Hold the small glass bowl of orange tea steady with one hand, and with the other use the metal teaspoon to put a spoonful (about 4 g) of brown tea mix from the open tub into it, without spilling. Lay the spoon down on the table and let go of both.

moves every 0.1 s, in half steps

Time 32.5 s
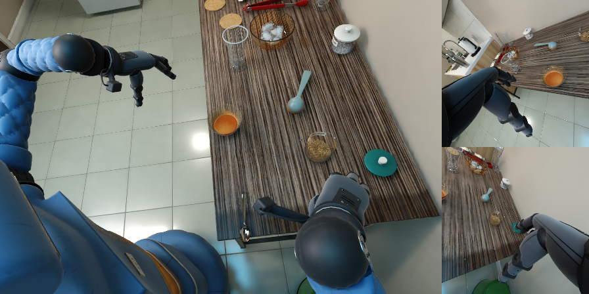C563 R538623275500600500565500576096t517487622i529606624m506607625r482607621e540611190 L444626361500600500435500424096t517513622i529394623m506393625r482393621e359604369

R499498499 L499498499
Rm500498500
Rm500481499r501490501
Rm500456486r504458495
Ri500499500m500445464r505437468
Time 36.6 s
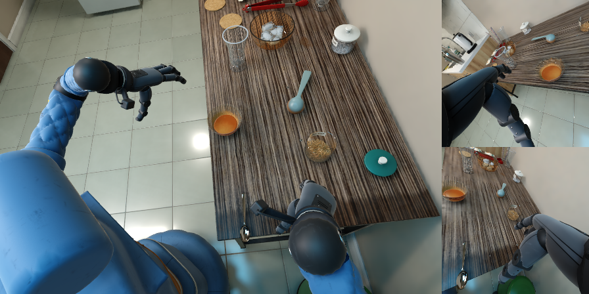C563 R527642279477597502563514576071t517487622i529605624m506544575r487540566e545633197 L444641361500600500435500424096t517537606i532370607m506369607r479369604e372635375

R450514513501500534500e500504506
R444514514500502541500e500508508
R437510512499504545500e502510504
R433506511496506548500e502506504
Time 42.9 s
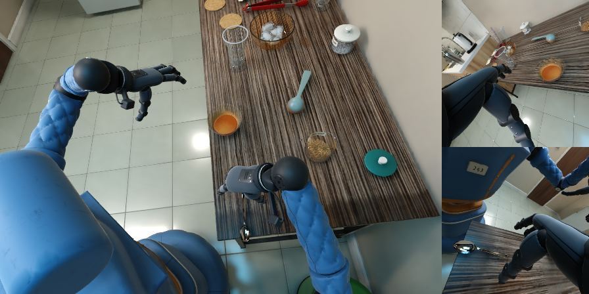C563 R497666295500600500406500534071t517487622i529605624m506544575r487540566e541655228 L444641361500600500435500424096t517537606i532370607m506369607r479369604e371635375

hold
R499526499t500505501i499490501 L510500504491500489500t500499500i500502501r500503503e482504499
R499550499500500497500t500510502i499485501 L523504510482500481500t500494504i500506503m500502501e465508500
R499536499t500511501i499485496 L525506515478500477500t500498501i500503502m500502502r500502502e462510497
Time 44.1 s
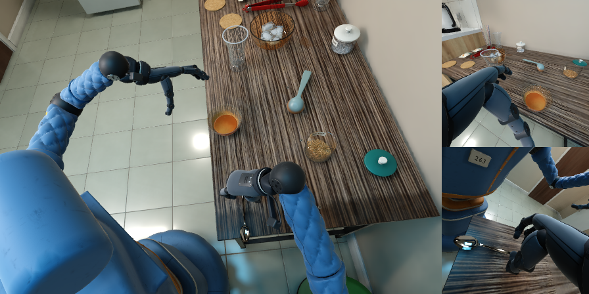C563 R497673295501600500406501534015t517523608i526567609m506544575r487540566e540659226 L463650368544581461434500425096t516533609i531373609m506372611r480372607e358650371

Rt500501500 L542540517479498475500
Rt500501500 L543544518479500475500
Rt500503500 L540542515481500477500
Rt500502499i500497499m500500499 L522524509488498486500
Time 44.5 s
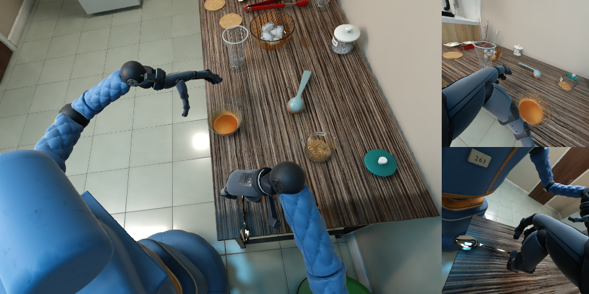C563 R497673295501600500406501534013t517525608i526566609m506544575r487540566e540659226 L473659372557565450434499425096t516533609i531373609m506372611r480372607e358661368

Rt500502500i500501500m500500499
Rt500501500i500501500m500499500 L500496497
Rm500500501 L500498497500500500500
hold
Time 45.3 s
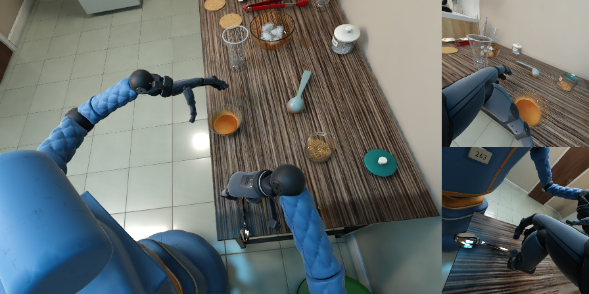C563 R498677295500600500406500535012t517527608i526566609m506544575r487540566e540660224 L477665369558564450435500424096t516533609i531373609m506372611r480372607e361665366

R503528500 L530536471
R501524499500502500500 L527528473
R501522499 L525524476
R501516499 L519520479
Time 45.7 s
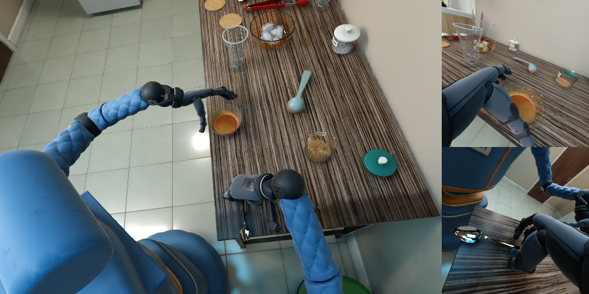C563 R499683295500600500407500536012t517527608i526566609m506544575r487540566e539663222 L484672363558564450435500424096t516533609i531373609m506372611r480372607e366670364

R499512499 L515516484
R499512499 L508508491
R499510499
R499504499
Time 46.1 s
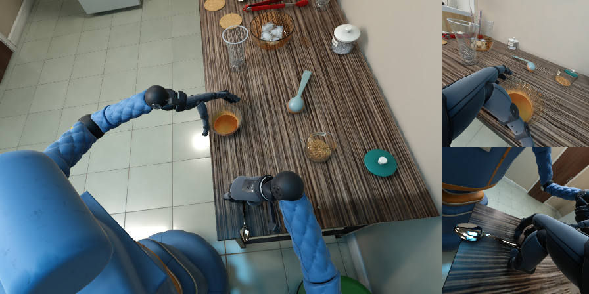C563 R498685295500600500407500536011t517527607i526566609m506544575r487540566e538664221 L485673362558564450435500424096t517534609i531373609m506372611r480372607e368672363

R499504499
hold
hold
hold
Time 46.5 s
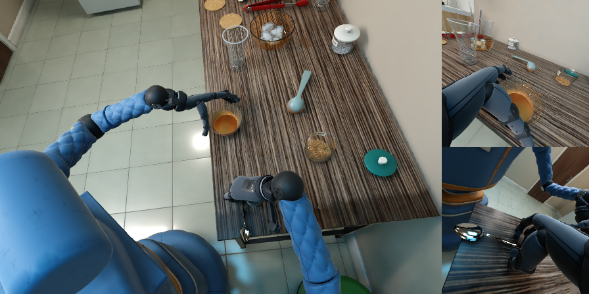C563 R498685295500600500407500536011t517527607i526566608m506544575r487540566e538664221 L485674362558564450435500424096t517534609i531373609m506372611r480372607e368672363

Lt500500499
Ri500500501 L500496497
Rt499499501
hold
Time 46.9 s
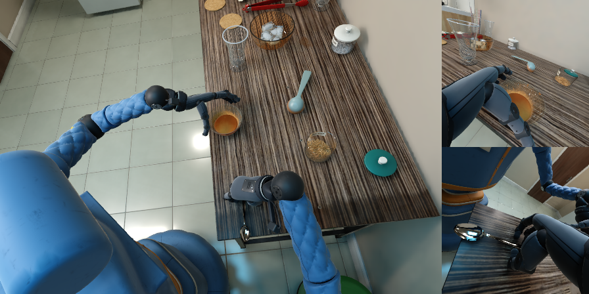C563 R498685295500600500407500536011t517527607i526566608m506544575r487540566e538664221 L485673362558564450435500424096t517533609i531373609m506372611r480372607e368672363

Ri500501501 Lt500501499
hold
Rt500502501i500498501 Li500504503m500504503r500504503
Rt500504501i500496501 Lt500501500i499509507m500509507r501509507
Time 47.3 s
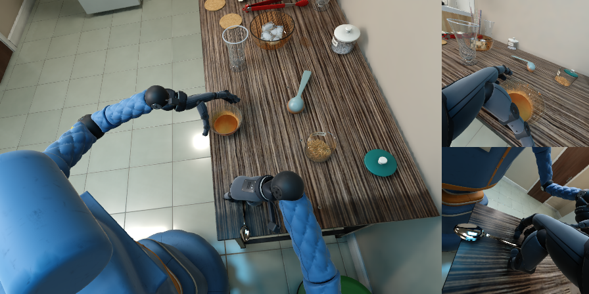C563 R498685295500600500407500536010t517527607i526565609m506544575r487540566e538664221 L485673362558564450435500424096t517533609i531376611m506374613r480375609e368672363

Ri500495500 Lt500501500i499512509m500513509r501513509
Rt500503500i500495500 Lt500499500i499512508m500513508r501513508
Ri500495500 Lt500499500i499513508m500513507r501512507
Rt500502500i500496500 Li499512506m500512505r501511505
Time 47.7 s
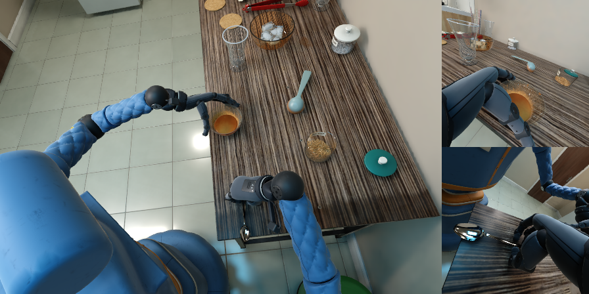C563 R498685295500600500407500536003t518531607i525558608m506544575r487540566e538664221 L485673362558564450435500424096t517533609i530389621m506391623r482391619e368672363

Ri500496501 Li500502501m500511503r501511503
Rt500502501i500496501 Li500502501m500499500r500505501
Rt500503501i500496501 Lt500497502i500504501m500496499
Rt500504501i500496501 Lt500495503i500505502m500496499
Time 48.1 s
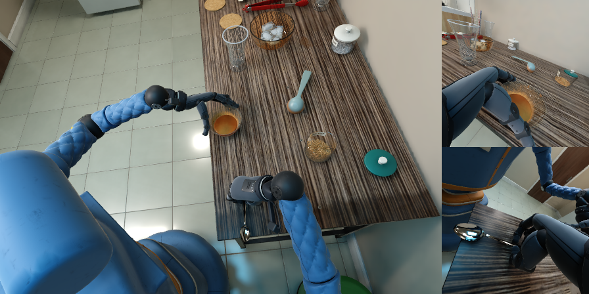C563 R498685295500600500407500536000t518534607i525553609m506544575r487540566e538664221 L485673362559564450435500424096t517533609i529392623m506393624r482398621e368672363

Ri500496501
Rt500500499i500499499m500500499 L499500499t499495503i500506502m500501500r500501500
Rt500502498i500497497m500499497r500500498
Rr500500497
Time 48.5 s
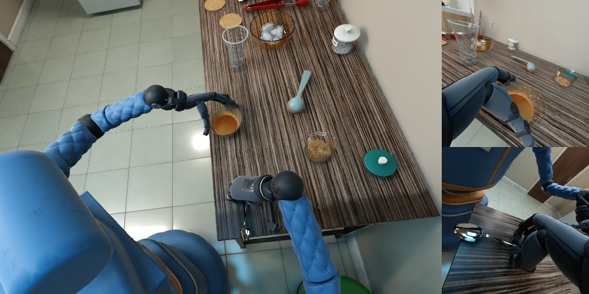C563 R498685295500600500407500536000t517534606i524553608m506543574r487540565e538664221 L485673362558564450435500424096t518531610i529393623m506394624r483398621e368672363

Rt501504500i500497499m500500497r500500497
Rm500500497r500500497
hold
Rm500500497r500500497
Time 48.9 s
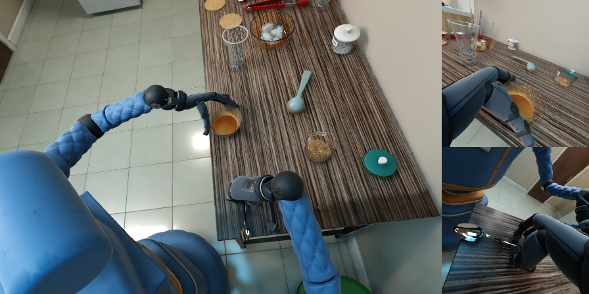C563 R498685295500600500407500536000t517535607i524553608m506543570r487540562e538664221 L485673362558564450435500424096t518531611i529393623m506394624r483398621e368672363

hold
Rm500500497r500501498
R499496499
R499490499m500500497r500501498
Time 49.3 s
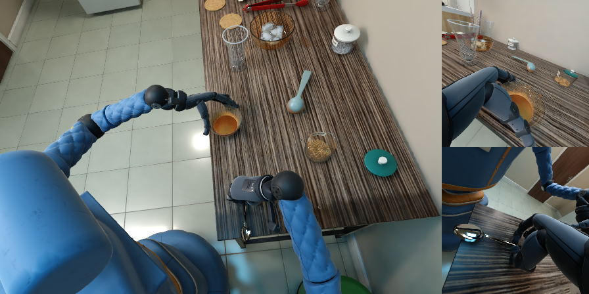C563 R498685295500600500407500536000t517535607i524553609m506543567r487541560e538664221 L485673362558564450435500424096t518531610i529393623m506394624r483398621e368672363

R499484499
R499478499
R499476499
R499474499
